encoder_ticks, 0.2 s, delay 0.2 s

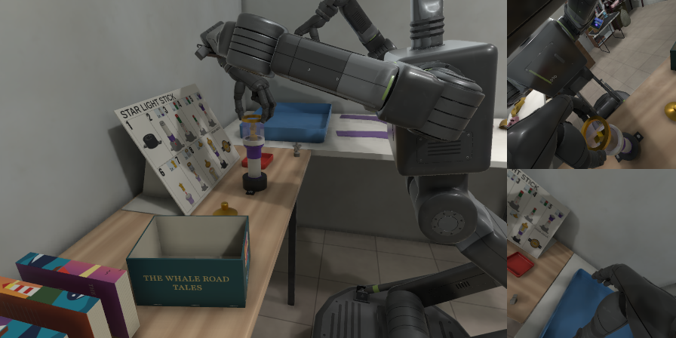R joints 131 85 -73 115 95 -101 30, 375 -403 334, 0 0 -100, 100 0 0, 96, tips 15 -12 123, 21 106 124, 4 106 125, -13 107 122, -28 104 102. L joints 118 3 -100 62 140 -115 -127, 449 10 210, -1 0 -100, 98 -18 -1, 54, tips 14 -12 124, 24 -81 125, 6 -81 125, -10 -42 56, -22 -42 51. Torso joints 183. Base. Camera 198 812 415, 28 -88 -39, -96 -29 -3
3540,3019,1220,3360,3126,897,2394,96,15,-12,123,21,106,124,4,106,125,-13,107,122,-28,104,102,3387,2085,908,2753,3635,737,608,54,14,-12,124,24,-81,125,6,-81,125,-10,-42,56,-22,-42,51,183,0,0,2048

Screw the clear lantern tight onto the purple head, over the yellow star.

3541,3016,1223,3358,3127,895,2395,96,15,-12,123,21,106,124,4,106,125,-13,107,122,-28,104,102,3475,2029,759,2749,3689,737,386,54,14,-11,124,24,-82,125,6,-82,125,-11,-42,56,-21,-41,52,182,0,0,2048
